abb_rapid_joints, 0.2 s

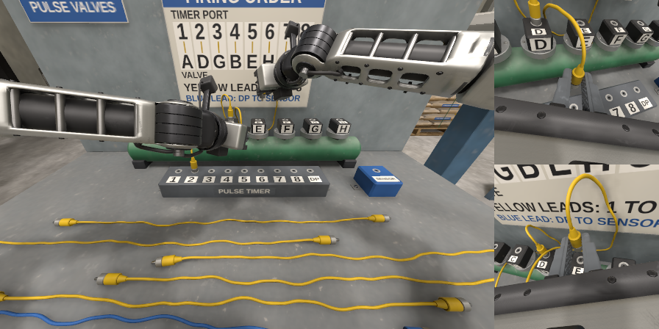R joints 115 26 -100 83 -115 45 53, 657 -47 239, 85 31 -43, 35 -94 1, 16. L joints 114 33 -107 115 -139 51 83, 543 19 149, 82 -38 -43, -42 -91 0, 16. Torso joints 283. Base. Head 0 32. Camera 129 0 327, 84 0 -54, 0 -100 0
T_ROB_R: MoveAbsJ [114.8,26.3,-99.9,82.6,-115.3,45.0,53.3], vmax, fine, tool0;
T_ROB_R: g_MoveTo 16.2;
T_ROB_L: MoveAbsJ [114.5,33.3,-107.2,114.7,-138.6,51.1,83.2], vmax, fine, tool0;
T_ROB_L: g_MoveTo 16.2;
Set_torso [283.0];
Set_base [0.0,0.0,0.0];
Set_head [0.1,32.4];

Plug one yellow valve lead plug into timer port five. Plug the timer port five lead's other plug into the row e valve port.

T_ROB_R: MoveAbsJ [111.6,26.0,-100.7,82.6,-119.9,43.0,56.2], vmax, fine, tool0;
T_ROB_R: g_MoveTo 0.2;
T_ROB_L: MoveAbsJ [109.0,33.5,-107.7,118.5,-147.4,54.1,88.6], vmax, fine, tool0;
T_ROB_L: g_MoveTo 0.1;
Set_base [-0.1,0.0,0.0];
